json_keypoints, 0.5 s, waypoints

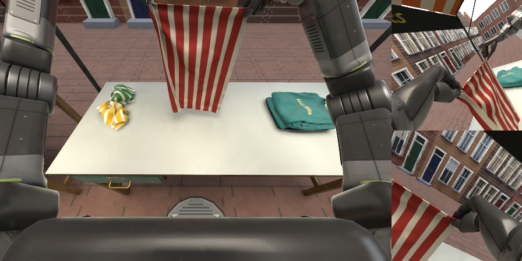R 629 -164 1329, 57 13 -81, 82 -1 57, 0, tips 15 42 125, 21 51 126, 5 49 126, -13 47 122, -28 49 109. L 634 153 1359, 25 -60 -76, -44 63 -64, 0, tips 10 -41 124, 21 -48 125, 4 -54 129, -13 -47 122, -27 -49 110. Base. Head 0 54. Camera 69 0 1446, 58 0 -81, 0 -100 0
{"right": {"points": [560.4, -179.1, 1426.3, 620.5, -163.8, 1323.0, 636.9, -164.0, 1334.5], "thumb": [15.2, 41.8, 124.5], "index": [20.6, 51.0, 125.7], "middle": [4.8, 48.9, 125.8], "ring": [-12.7, 46.9, 121.9], "little": [-27.6, 48.8, 109.3]}, "left": {"points": [603.6, 224.5, 1450.2, 629.1, 159.4, 1352.2, 637.9, 146.8, 1364.9], "thumb": [10.1, -41.4, 124.2], "index": [20.7, -48.2, 124.9], "middle": [3.5, -54.3, 128.5], "ring": [-12.6, -47.2, 121.9], "little": [-27.1, -49.3, 109.6]}, "base": [0.0, 0.0, 0.000], "head": [0.001, 0.942]}

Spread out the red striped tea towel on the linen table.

{"right": {"points": [567.9, -168.5, 1449.9, 628.3, -163.1, 1345.9, 644.7, -161.8, 1357.3], "thumb": [19.1, 73.4, 107.9], "index": [19.3, 32.0, 116.7], "middle": [4.9, 38.9, 120.8], "ring": [-12.7, 47.6, 121.7], "little": [-27.2, 48.9, 109.2]}, "left": {"points": [610.3, 224.7, 1450.2, 635.5, 169.4, 1346.3, 642.4, 154.6, 1357.7], "thumb": [18.6, -73.7, 107.7], "index": [19.1, -31.1, 116.5], "middle": [4.9, -39.1, 120.6], "ring": [-12.6, -47.7, 121.8], "little": [-27.5, -49.7, 109.6]}, "head": [-0.001, 0.941]}
